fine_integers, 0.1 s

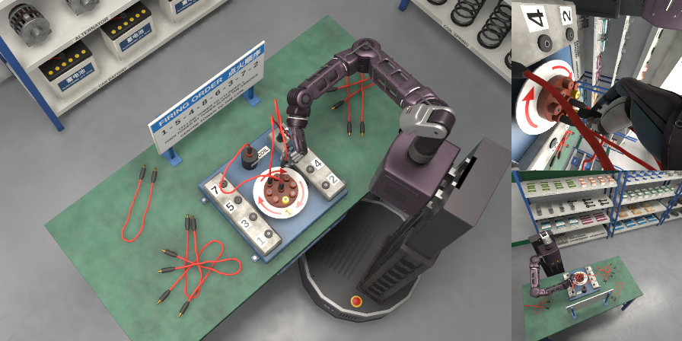R 376 114 179, 22 78 -59, -96 26 -1, 3, tips 12 28 104, 13 49 105, 5 38 53, -8 36 47, -18 35 43. Base. Camera 90 721 1744, 20 -32 -93, -82 -57 1
37555,11358,17885,-13932,18206,7031,319,1203,2765,10374,1320,4901,10548,542,3788,5286,-844,3581,4736,-1834,3516,4310,0,0,0

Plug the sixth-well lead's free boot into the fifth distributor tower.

38100,13726,15802,-13876,17846,7368,0,1603,5566,9074,1941,2050,9025,540,3792,5283,-852,3602,4725,-1806,3519,4315,1,-4,0
